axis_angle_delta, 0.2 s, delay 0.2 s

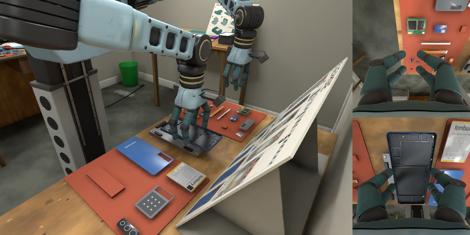R 420 -35 64, 0 0 -100, -17 -99 0, 71, tips 19 -42 131, 19 44 131, -19 44 131, -19 -43 131. L 459 257 100, -9 2 -100, -21 -98 0, 21, tips 19 18 131, 19 -18 131, -19 -18 131, -19 18 131. Base. Camera 625 -497 405, -41 76 -51, 88 47 -2

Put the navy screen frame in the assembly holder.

right position: -2.5 1.9 0.1; rotation: -0.05 0.12 -0.99 1.0; gripper: 5.6; thumb: 0.0 1.2 -0.1; index: 0.0 -1.9 -0.1; middle: 0.0 -1.8 -0.1; ring: 0.0 1.7 -0.1
left position: 0.0 0.0 0.0; gripper: 2.1; thumb: 0.0 0.0 0.0; index: 0.0 0.0 0.0; middle: 0.0 0.0 0.0; ring: 0.0 0.0 0.0
base: 0.0 0.0 0.0
